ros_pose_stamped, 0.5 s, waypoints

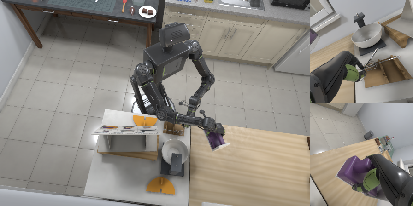R 627 -10 1050, 17 -8 -98, 27 96 -3, 69, tips 15 4 125, 21 88 126, 4 88 125, -13 88 122, -28 86 109. L 442 -78 879, -3 -23 -97, -85 52 -10, 0, tips 17 -38 124, 16 -57 126, 6 -45 63, -10 -43 56, -22 -41 51. Base. Camera 698 -662 2295, -34 32 -89, 57 82 8
right_pose: {position: {x: 0.6272, y: -0.0105, z: 1.0495}, orientation: {x: 0.133, y: 0.986, z: -0.027, w: 0.092}}
right_gripper: {position: 0.0695}
right_thumb: {thumb_x: 0.0154, thumb_y: 0.0035, thumb_z: 0.1245}
right_index: {index_x: 0.0210, index_y: 0.0878, index_z: 0.1256}
right_middle: {middle_x: 0.0042, middle_y: 0.0882, middle_z: 0.1253}
right_ring: {ring_x: -0.0126, ring_y: 0.0883, ring_z: 0.1215}
right_little: {little_x: -0.0281, little_y: 0.0862, little_z: 0.1092}
left_pose: {position: {x: 0.4424, y: -0.0782, z: 0.8794}, orientation: {x: 0.481, y: -0.869, z: 0.095, w: 0.070}}
left_gripper: {position: 0.0000}
left_thumb: {thumb_x: 0.0171, thumb_y: -0.0383, thumb_z: 0.1242}
left_index: {index_x: 0.0162, index_y: -0.0568, index_z: 0.1256}
left_middle: {middle_x: 0.0064, middle_y: -0.0448, middle_z: 0.0626}
left_ring: {ring_x: -0.0102, ring_y: -0.0433, ring_z: 0.0559}
left_little: {little_x: -0.0222, little_y: -0.0413, little_z: 0.0513}
base: {forward: 0.0000, left: 0.0000, turn_left: 0.000}

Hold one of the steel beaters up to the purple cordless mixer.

right_pose: {position: {x: 0.6267, y: -0.0097, z: 1.0513}, orientation: {x: 0.133, y: 0.986, z: -0.026, w: 0.095}}
right_gripper: {position: 0.0548}
right_thumb: {thumb_x: 0.0158, thumb_y: 0.0545, thumb_z: 0.1125}
right_index: {index_x: 0.0202, index_y: 0.0590, index_z: 0.1216}
right_middle: {middle_x: 0.0042, middle_y: 0.0725, middle_z: 0.1232}
right_ring: {ring_x: -0.0128, ring_y: 0.0810, ring_z: 0.1217}
right_little: {little_x: -0.0276, little_y: 0.0829, little_z: 0.1099}
left_pose: {position: {x: 0.4995, y: -0.0463, z: 0.8918}, orientation: {x: 0.525, y: -0.789, z: 0.210, w: 0.241}}
left_gripper: {position: 0.0005}
left_thumb: {thumb_x: 0.0181, thumb_y: -0.0503, thumb_z: 0.1202}
left_index: {index_x: 0.0182, index_y: -0.0453, index_z: 0.1218}
left_middle: {middle_x: 0.0064, middle_y: -0.0448, middle_z: 0.0624}
left_ring: {ring_x: -0.0103, ring_y: -0.0435, ring_z: 0.0555}
left_little: {little_x: -0.0218, little_y: -0.0413, little_z: 0.0514}
base: {forward: 0.0000, left: 0.0003, turn_left: 0.000}
